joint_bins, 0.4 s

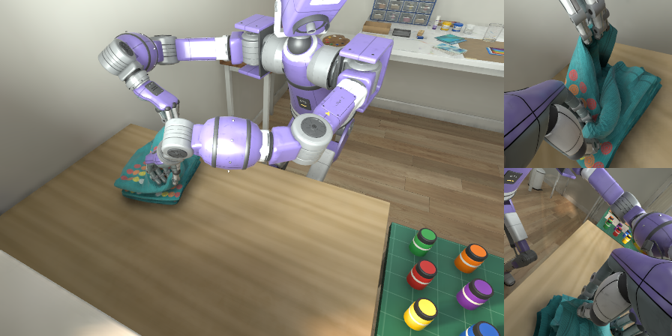R joints 122 56 -71 91 125 -90 -64, 488 -196 938, -2 5 -100, -25 97 5, 0, tips 14 33 124, 21 48 125, 5 49 127, -13 48 122. L joints 117 6 -74 59 99 -70 -42, 591 -109 849, -1 0 -100, -1 100 0, 15, tips 15 -31 124, 21 -61 126, 4 -61 125, -13 -63 121. Torso joints 283. Base. Camera 897 420 1404, -58 -45 -67, -61 79 -1

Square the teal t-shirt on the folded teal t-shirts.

128 128 128 128 128 128 128 0 128 128 128 128 128 128 128 128 128 128 128 128 128 128 128 128 128 128 128 0 128 124 128 128 133 128 128 133 128 128 132 128 128 128 128 128
